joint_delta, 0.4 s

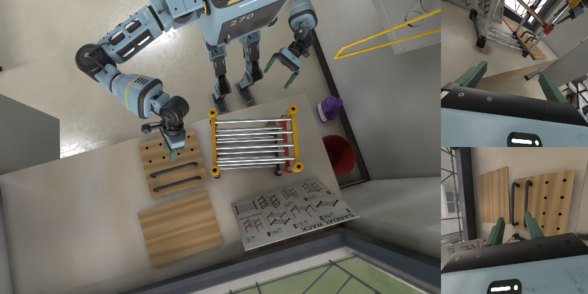R joints 80 82 -63 122 55 -92 126, 435 -491 268, 37 -41 -83, -93 -10 -36, 43. L joints -14 21 -18 132 -116 39 -34, 285 52 113, 50 -83 -24, -74 -56 37, 110. Torso joints 488. Base. Camera 632 -370 1190, -15 6 -99, 41 91 -1

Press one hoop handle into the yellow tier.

R415484463445430574649500 B500500500
